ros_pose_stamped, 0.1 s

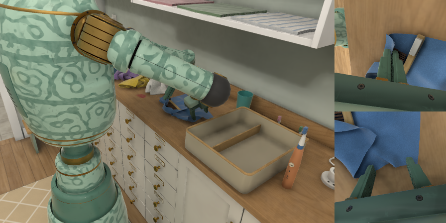R 508 -142 34, 36 17 -92, 93 -13 34, 56. L 473 64 34, -51 6 -86, 85 -11 -51, 2. Base. Camera -200 -851 600, 52 70 -49, 81 -58 3
right_pose: {position: {x: 0.5077, y: -0.1416, z: 0.0342}, orientation: {x: 0.726, y: 0.658, z: 0.192, w: 0.059}}
right_gripper: {position: 0.0560}
left_pose: {position: {x: 0.4727, y: 0.0638, z: 0.0341}, orientation: {x: -0.724, y: -0.637, z: 0.177, w: 0.196}}
left_gripper: {position: 0.0021}
base: {forward: 0.0000, left: 0.0000, turn_left: 0.000}

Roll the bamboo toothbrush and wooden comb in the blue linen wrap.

right_pose: {position: {x: 0.5062, y: -0.1411, z: 0.0371}, orientation: {x: 0.714, y: 0.672, z: 0.189, w: 0.057}}
right_gripper: {position: 0.0530}
left_pose: {position: {x: 0.4727, y: 0.0639, z: 0.0341}, orientation: {x: -0.724, y: -0.637, z: 0.178, w: 0.196}}
left_gripper: {position: 0.0030}
base: {forward: 0.0000, left: 0.0001, turn_left: 0.000}
